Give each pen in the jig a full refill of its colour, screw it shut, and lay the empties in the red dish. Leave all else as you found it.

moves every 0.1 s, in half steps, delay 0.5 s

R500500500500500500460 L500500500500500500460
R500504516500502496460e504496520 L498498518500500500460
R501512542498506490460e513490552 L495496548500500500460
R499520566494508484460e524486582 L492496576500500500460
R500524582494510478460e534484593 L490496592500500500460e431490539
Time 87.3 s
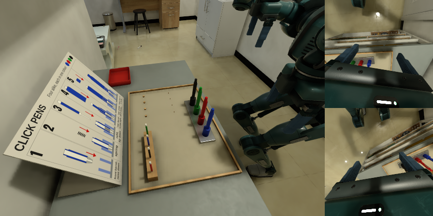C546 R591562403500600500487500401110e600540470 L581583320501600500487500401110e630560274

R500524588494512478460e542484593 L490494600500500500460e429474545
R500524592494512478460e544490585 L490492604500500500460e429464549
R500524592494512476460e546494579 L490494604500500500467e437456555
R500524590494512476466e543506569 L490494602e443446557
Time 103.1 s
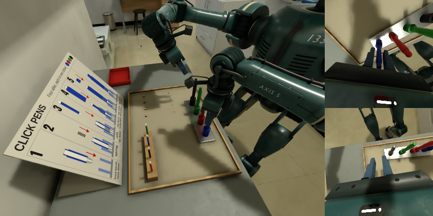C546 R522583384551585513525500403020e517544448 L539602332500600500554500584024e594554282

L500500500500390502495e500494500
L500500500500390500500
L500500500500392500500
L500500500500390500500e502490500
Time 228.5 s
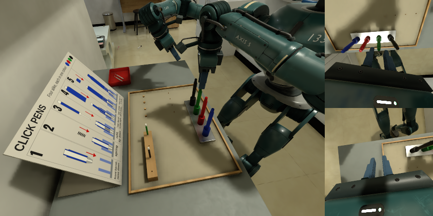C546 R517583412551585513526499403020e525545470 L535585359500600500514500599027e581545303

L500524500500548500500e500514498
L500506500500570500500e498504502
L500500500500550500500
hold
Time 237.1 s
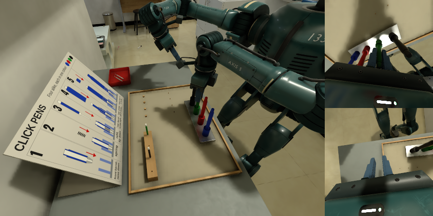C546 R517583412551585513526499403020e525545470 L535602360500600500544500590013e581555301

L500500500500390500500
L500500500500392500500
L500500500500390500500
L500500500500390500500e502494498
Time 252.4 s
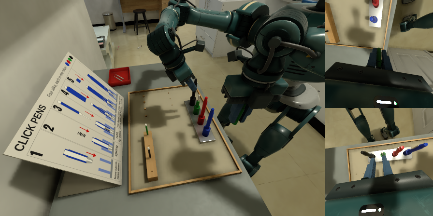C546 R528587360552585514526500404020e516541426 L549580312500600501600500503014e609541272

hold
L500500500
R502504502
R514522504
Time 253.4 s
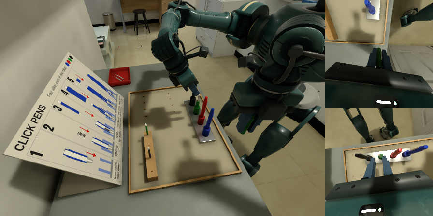C546 R531591359551585513526499403020e516544425 L551580307500600500600500498014e613542269

hold
R500500500500500500486
hold
hold
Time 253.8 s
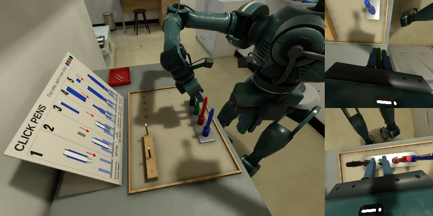C546 R536599360551585514526500403020e515546427 L551580307500600500600500498014e614542269

hold
R500494500
R500466500
R500434498
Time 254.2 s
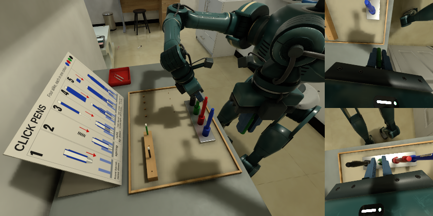C546 R536599360551585513526499403013e515546427 L551580307500600500600500498014e614541269

R498410500500502502500
R490402502502502504500
R456428509504508514500e512454504
R422464518506516524500
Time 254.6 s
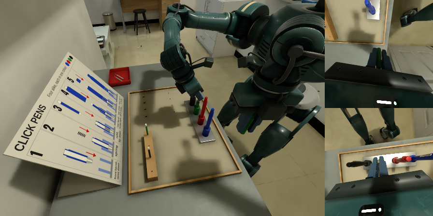C546 R536598360551585514526500403005e515546427 L551580307500600500600500498014e614541269

R409494532509520530500
R411512544509518532500
R417526552509518532500
R423534560509520534500
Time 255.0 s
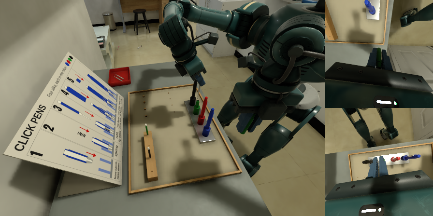C546 R534579361549586513525501403005e517539427 L551580307500600500600500498014e614541269

R425536564509520534500e505494550
R425536564507518532500
R425536562507518532500
R425536562509518532500
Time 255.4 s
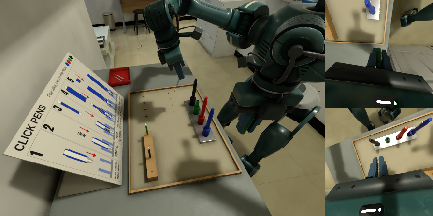C546 R513579370528595513507511401005e518533434 L551580307500600500600500498014e614541269

R425534564509520532500
R423534566509520532500
R425532564509518532500
R427532564509518532500e505508526
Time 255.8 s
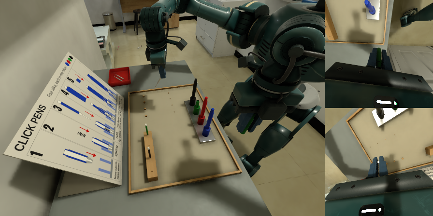C546 R498586382509598515491516402005e519533442 L551580307500600500600500498014e614541269

R427532564507518534500e504508524
R425532564507518534500
R425532564509520532500
R427532566509520532500
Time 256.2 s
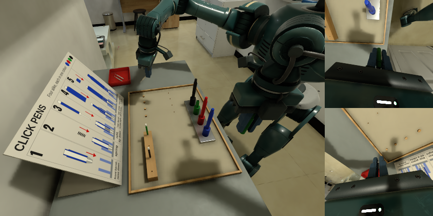C546 R481594396489597522472518406005e519536451 L551580307500600500600500498014e614541269

R429532563507518532500
R427530564507518532500
R429530563509518532500e494534502
R435528557507516530500
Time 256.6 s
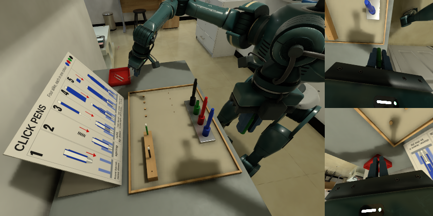C546 R465601410469590530455514412005e520539456 L551580307500600500600500498014e614541269

R455520541504512522500
R474510523504508512500
R488504508502504506500
R494502504
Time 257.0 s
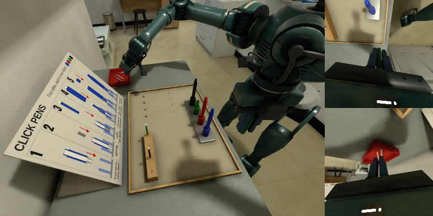C546 R449608424455579541440506420005e519543458 L551580307500600500600500498014e614541269

hold
hold
hold
R500520500
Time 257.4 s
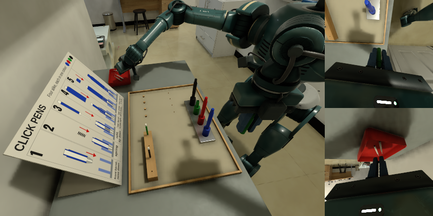C546 R440612432448571548433501426005e518548457 L551580307500600500600500498014e614541269

R500538502
R498542502
R498536502
R500522500
hold
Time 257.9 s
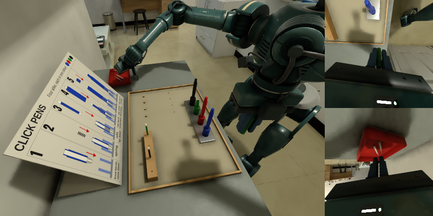C546 R440612432448571548433500426005e518549457 L551580307500600500600500498014e614541269

hold
hold
hold
hold
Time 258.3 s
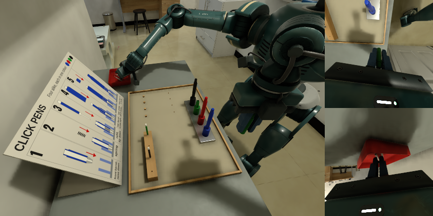C546 R440620432448571548433500426005e517552455 L551580307500600500600500498014e614541269

hold
hold
hold
hold
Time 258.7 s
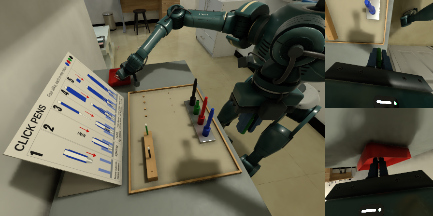C546 R440621432448571548433500426005e517553455 L551580307500600500600500498014e614541269

hold
hold
R500500500498500500514
R500500500498500500513
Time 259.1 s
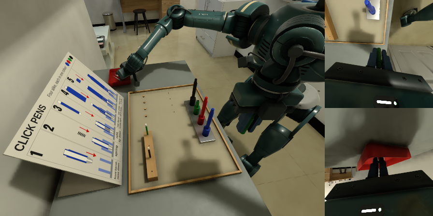C546 R440621432448571548433500426005e517553455 L551580307500600500600500498014e614541269

R500500500500500500500
hold
R500488500
R500458500
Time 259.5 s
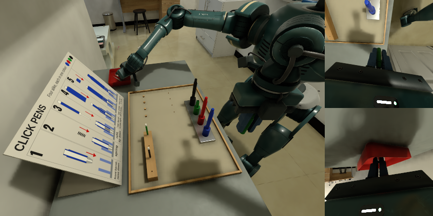C546 R440621432448571548433500426005e517553455 L551580307500600500600500498014e614541269

R504436488500494498500
R515436460500484494500
R525448433500474492500
R528466421500468490500
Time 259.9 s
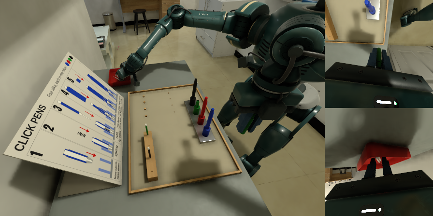C546 R440621432448571548433500426018e517553455 L551580307500600500600500498014e614541269

R530478415500466488500
R534482411502466488500
R534482413502466488500e498480478
R534482413500466488500e498480476
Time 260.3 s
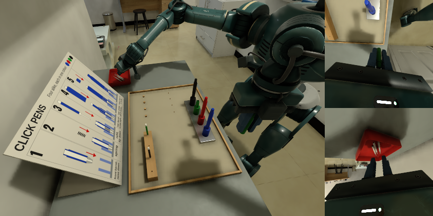C546 R442608426446572543439501421018e519548457 L551580307500600500600500498014e614541269

R534484413500466488500e498484476
R534484413500466488500e498488476
R534486415500466488500e495492470
R534488415500464488500e495490466
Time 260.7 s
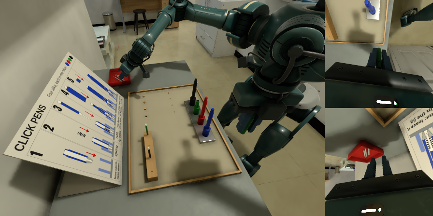C546 R450602406443577527465507407018e518543454 L551580307500600500600500498014e614541269

R534490413500464488500
R536490413498466490500
R536494415498466488500
R536494413500464488500
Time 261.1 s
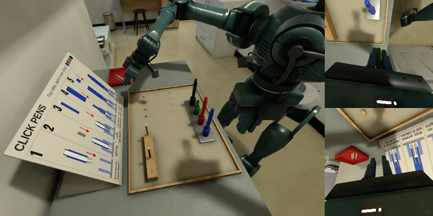C546 R457599389444582514488509401018e518540449 L551580307500600500600500498014e614541269

R536494413500464488500
R536494415500466488500
R536496417500466490500
R538496413500464490500
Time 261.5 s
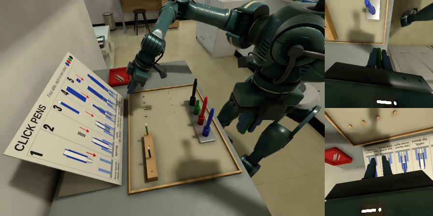C546 R465597370450586499515508401018e517539442 L551580307500600500600500498014e614541269

R538496415500466490500
R534496421500468490500
R531496433500472490500
R521498456500482494500
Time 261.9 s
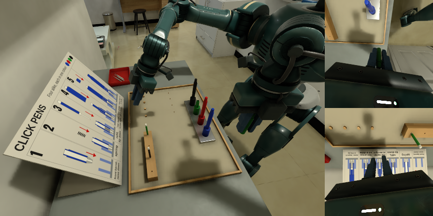C546 R473596352460591487541506409018e516539431 L551580307500600500600500498014e614541269

R510500478498490498500
R504500492
R502500496
R502500498500500500500
